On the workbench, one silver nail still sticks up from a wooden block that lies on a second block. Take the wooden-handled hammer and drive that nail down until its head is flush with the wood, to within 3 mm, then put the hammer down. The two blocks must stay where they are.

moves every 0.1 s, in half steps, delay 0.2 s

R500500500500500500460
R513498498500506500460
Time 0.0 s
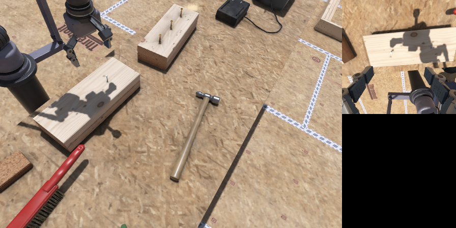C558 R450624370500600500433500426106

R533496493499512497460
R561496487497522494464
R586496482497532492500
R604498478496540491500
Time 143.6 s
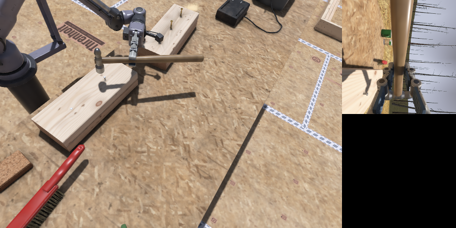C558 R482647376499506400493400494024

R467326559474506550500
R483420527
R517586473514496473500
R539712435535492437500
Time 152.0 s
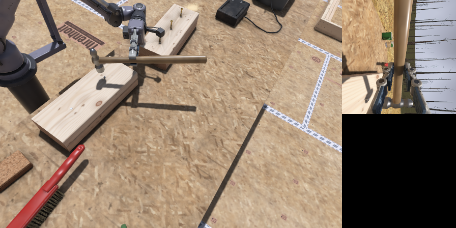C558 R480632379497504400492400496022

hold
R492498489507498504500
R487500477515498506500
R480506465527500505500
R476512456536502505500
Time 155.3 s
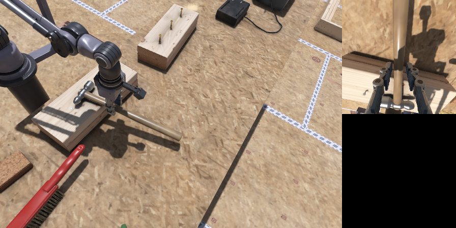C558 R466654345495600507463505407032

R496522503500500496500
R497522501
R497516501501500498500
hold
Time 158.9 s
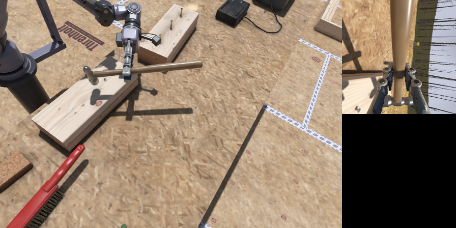C558 R478633367498519402495402481021

R517494523479500500500
R510498512488500501500
R504500505495500502500
hold
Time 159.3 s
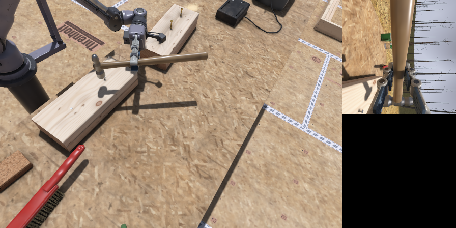C558 R482632372498502400494400498021

hold
R484456539485504524500
R476442567475508534500
R504570522504502493500
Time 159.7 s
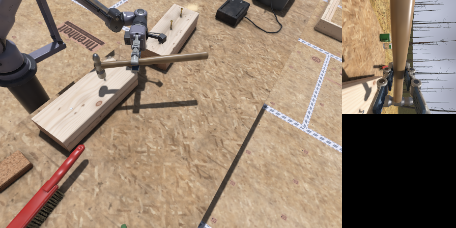C558 R481629375497497400501400503021

R536696458532496447500
R511566479510498481500
R471362539477504540500
R465330549474506545500
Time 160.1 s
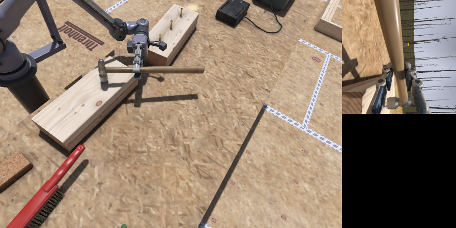C558 R483644376496501400492400499023

hold
R519590472516496474500
R543716439537492438500
R518592474514498473500
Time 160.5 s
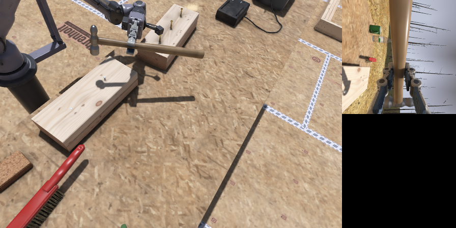C558 R480631380496495400504400504021

R472372537479506536500
R463324553470506548500
R481410524484504526500
R517572477513498480500
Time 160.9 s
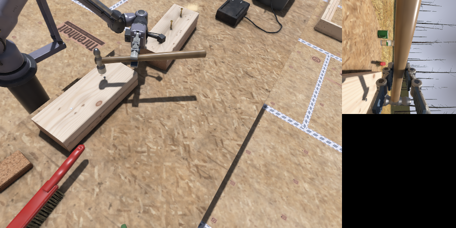C558 R479625381495491401510401509021

R542712441537492438500
R521612468519496467500
R477388531481504533500
R465322554470506549500
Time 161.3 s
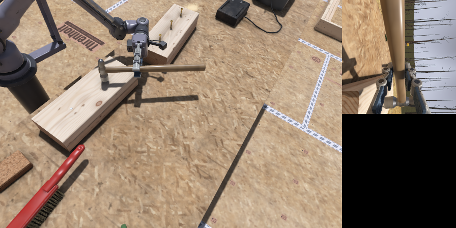C558 R483646375497504400490401497025

R478396529481504528500
R512556481508498484500
R542706441536492440500
R527630462522496462500
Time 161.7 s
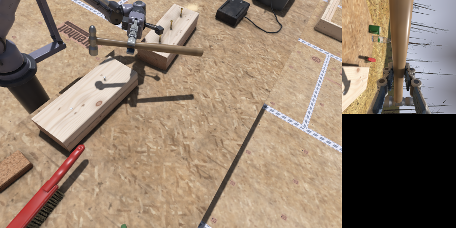C558 R480629380496493400506400506021

R479404527482504529500
R462320555469506551500
R475384534481506533500
R508538489506500489500
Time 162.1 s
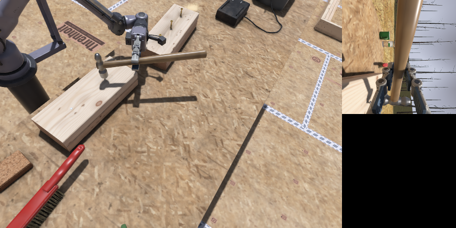C558 R479626381496491400509401508021

R540694444534492443500
R529646457527496458500
R484424521486504522500
R462322555471506546500
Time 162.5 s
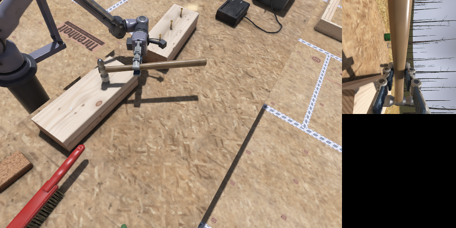C558 R484647375497503400491400497025

R472372537478504534500
R505522491504500493500
R538680450532494447500
R533662454530494452500
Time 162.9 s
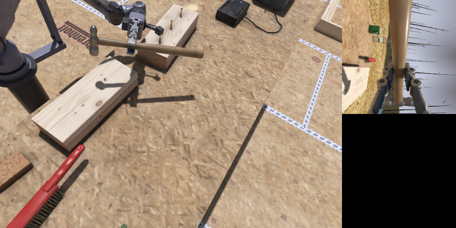C558 R479627380495492400508401507021

R489450512490502515500
R462326550471506546500
R471362541478504534500
R500500500499500497500
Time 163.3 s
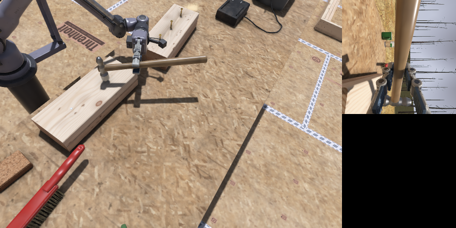C558 R480628380496492400508401507021

R533662454528494451500
R534676448531494449500
R495472506495502509500
R464328551472506544500
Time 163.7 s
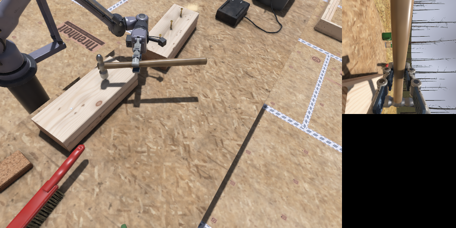C558 R483644375497502400491400498024

R468356544475506534500
R496486503497502501500
R531644458525494457500
R537684447532494447500
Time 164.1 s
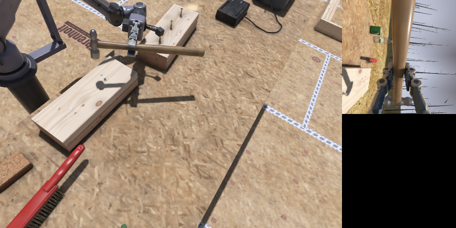C558 R479626381495491401509401508021

R498498499499500502500
R465334549475506543500
R466346548476506537500
R492462511494502508500
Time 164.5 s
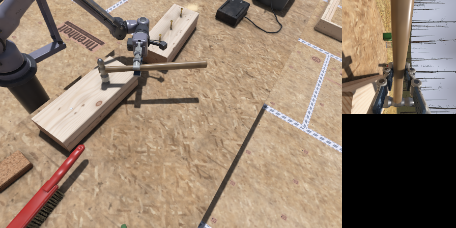C558 R481631379496494400505400506021

R527630462522494462500
R539696444535492442500
R503518495503500495500
R466338548474508545500
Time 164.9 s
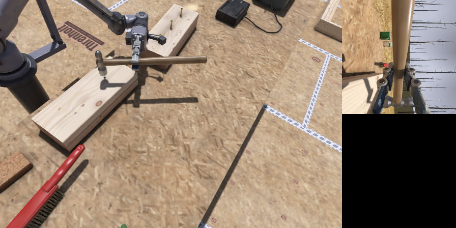C558 R483642376497501400492400499022

R465338549474506541500
R488450514492502511500
R524614467520496466500
R543708439537492438500
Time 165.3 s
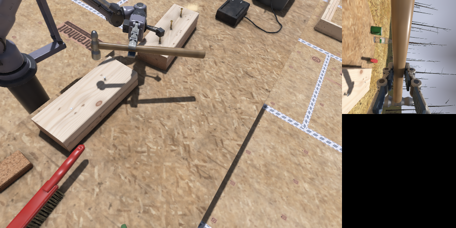C558 R479625381495491401510401509021

R523570469518496471500
R493400512497500510500
R485382524492500516500
R493446510
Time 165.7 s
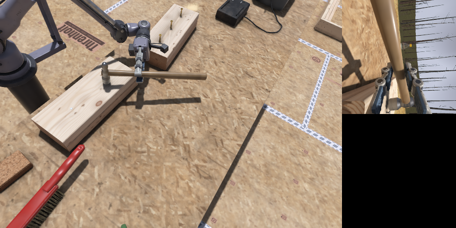C558 R484643374497504400489401496021

hold
hold
hold
hold
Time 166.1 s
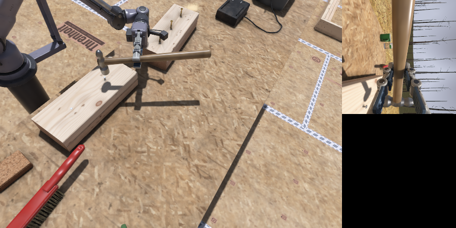C558 R483632376497502400493400498021

R475462530484504526500
R461452545478506538500
R493574496503500495500
R533694438530496448500
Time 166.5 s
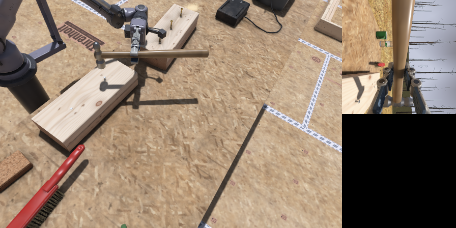C558 R479626381496493400508401507021

R511566474509500482500
R470368549481506540500
R465336563477506544500
hold
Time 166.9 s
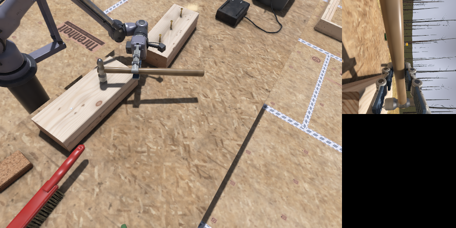C558 R481640377496498400497400502022

R518586466514496473500
R544708426535492437500
R518588466514498473500
R472376544481506540500
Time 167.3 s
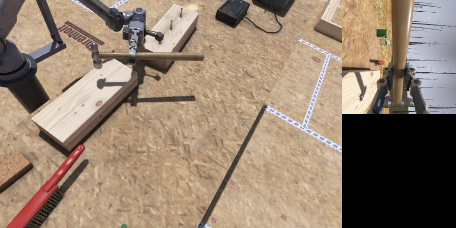C558 R482645375498502400490401498024

R464330565475506548500
R481414533485504524500
R516572474511498479500
R544706426534492439500
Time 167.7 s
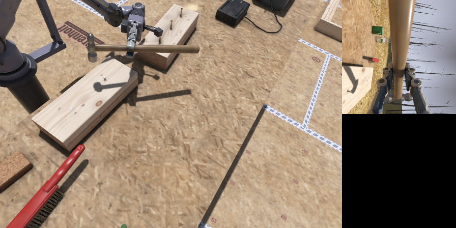C558 R477624383495490401512401509021

R521610459517496468500
R475388539480504534500
R464326565476504546500
R477400535486504527500
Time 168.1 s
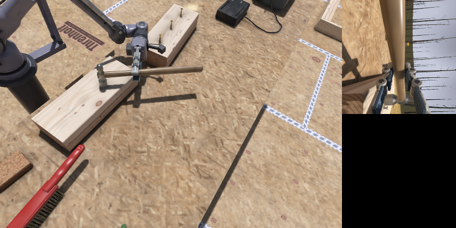C558 R481642376496499400495400501022

R511554479508498484500
R542702429533494441500
R527628453521496464500
R481408533486504531500
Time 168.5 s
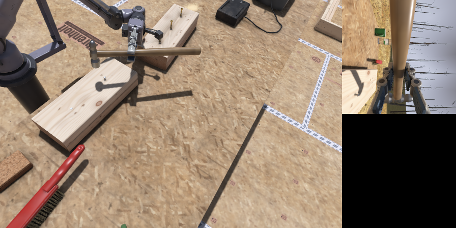C558 R481644376497501400491400499021

R464326565475504548500
R474388541483504532500
R508538484506500489500
R541690431532494442500
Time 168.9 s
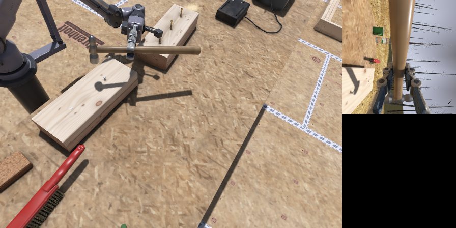C558 R477624383495490401513401509021

R530644448523496456500
R485430524486502522500
R461328565475504548500
R471376546482504534500
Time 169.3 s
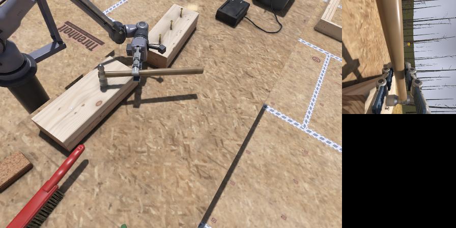C558 R482645375496501400493400499022

R505520491504500493500
R538676436530494448500
R533660441527496453500
R489448517490502515500
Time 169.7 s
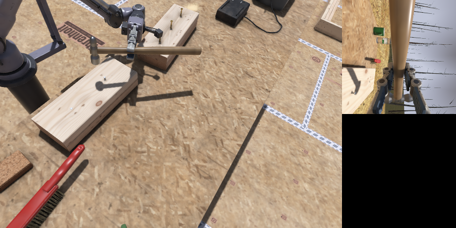C558 R481641377497501400494400499021

R462332564475506548500
R470368549480504537500
R501502498501500498500
R534658443528494451500
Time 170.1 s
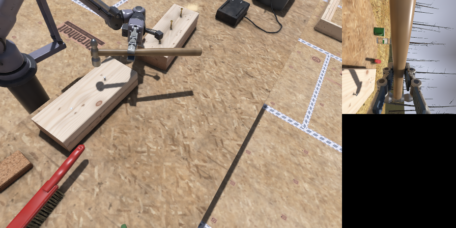C558 R477624382496490401513401509021

R534670439529494450500
R494472508494502508500
R463334562476506546500
R467356555480506539500
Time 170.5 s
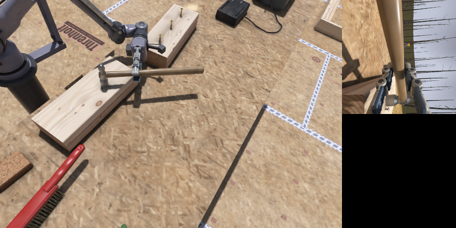C558 R481641376496499400496400502022

R495484504498502504500
R532644447523494456500
R539682435531494446500
R500498500500500500500
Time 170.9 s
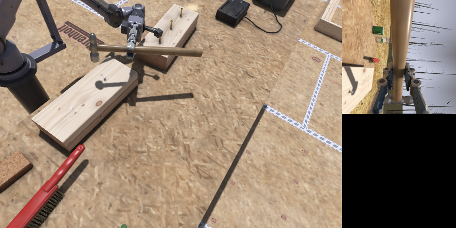C558 R480638378496499400498400502021

R463338562476506546500
R466350557477504540500
R492468511495502509500
R527628453522496462500
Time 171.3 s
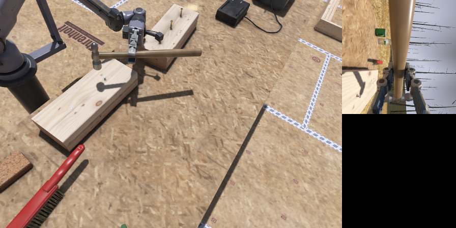C558 R477625382496490401511401509021

R541690431532494442500
R505518491503500495500
R467344559478506547500
R466342561478506543500
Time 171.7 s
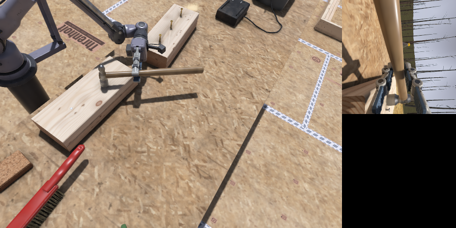C558 R483648373497503400489401498025

R486450518493502514500
R523610460519496467500
R542698429533494441500
R508542484507500488500
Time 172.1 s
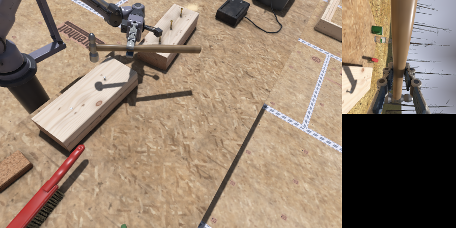C558 R480636379496498400500400502021

R466350557479506545500
R465334563477506544500
R484436521491504518500
R521598464516496470500
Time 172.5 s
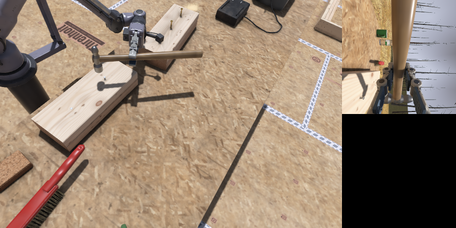C558 R478626382495491401511401509021

R544708426535492437500
R526590455520496466500
R494410511499500511500
R488380527492500516500
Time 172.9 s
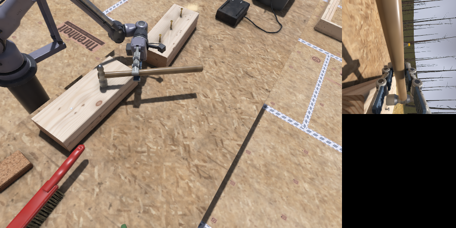C558 R483650373498505400487401496028

R493446512
R499488502
hold
hold
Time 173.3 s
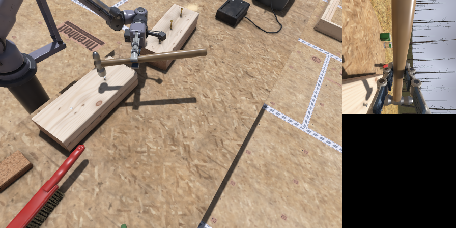C558 R481633376497501400494400499021

hold
R487454529488504523500
R479438548481506535500
R507568508508500493500
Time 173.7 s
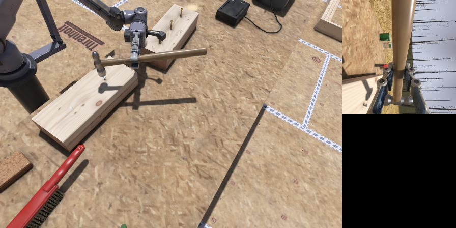C558 R480629378496497400500400503021

R537698456532494447500
R513566480509498482500
R470360536478506543500
R465332549474506545500
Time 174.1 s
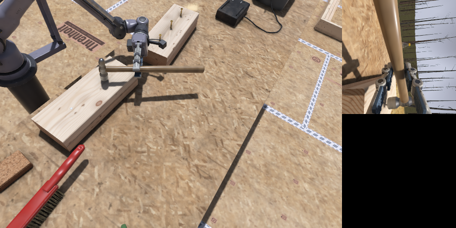C558 R484648377498506400488401495028

hold
R518590474514498473500
R544714442537492438500
R518592474517498473500
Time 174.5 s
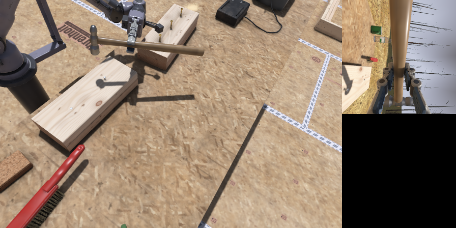C558 R480631381495497400502400503021

R472372535479506536500
R463326548471506546500
R480408526484504526500
R516572479510498481500
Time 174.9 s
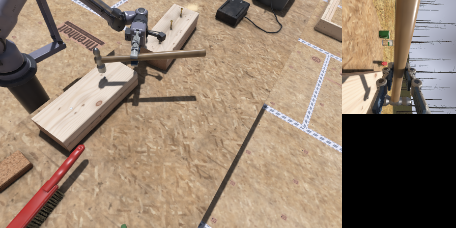C558 R479625383495493400508401507021

R543712444536492440500
R521614468519496467500
R475388530481504533500
R462322550472506549500
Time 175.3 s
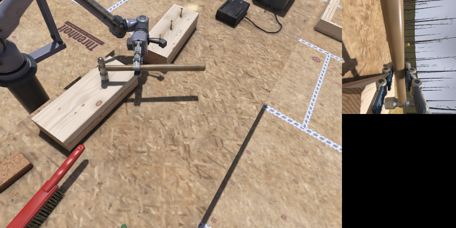C558 R483646377497505400489401496026

R478396529483504527500
R511556483508498484500
R542706445535494442500
R526630464521498464500
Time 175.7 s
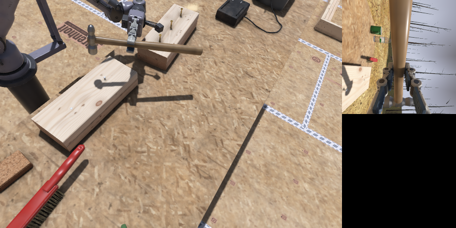C558 R478624383495492400509401507021

R481408524483504527500
R462322550472506549500
R474384532483504532500
R508538489506498489500
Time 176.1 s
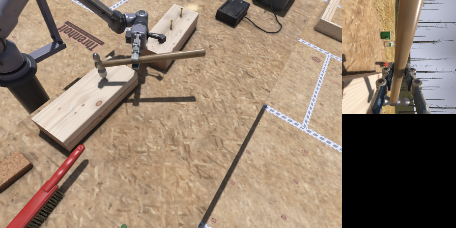C558 R479626382495494400507400506022

R540696449532494444500
R530648459524496458500
R484424518488504523500
R461320549473506547500
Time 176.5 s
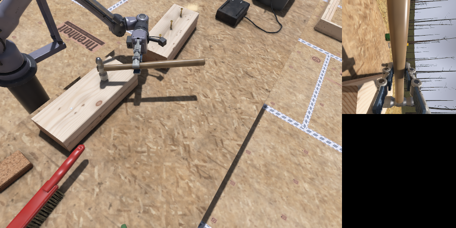C558 R484647377497504400489401496026

R472376535481504533500
R505522494504500493500
R539680452530494448500
R532662456527494453500
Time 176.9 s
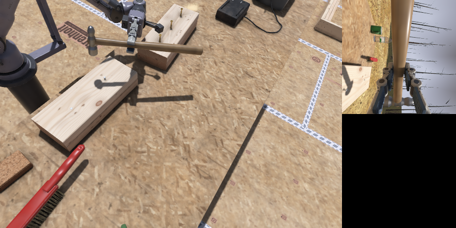C558 R478623383495492400510401508021

R490452511492502516500
R461326548474506545500
R471362539480504534500
R501504498502500496500
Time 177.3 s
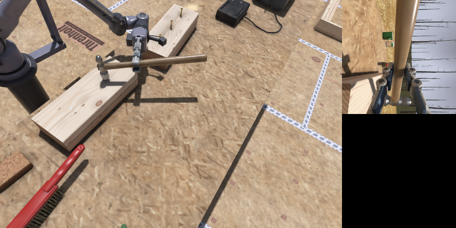C558 R481633381495497400502400503023

R534664457528494451500
R536676453529494450500
R495474504494502508500
R464328547474506545500
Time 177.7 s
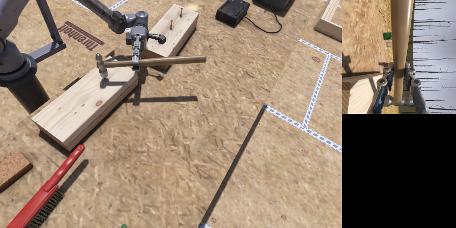C558 R483644377497504400490401496024

R469354542479504536500
R496488503499502502500
R530650459525496457500
R538686450531494446500
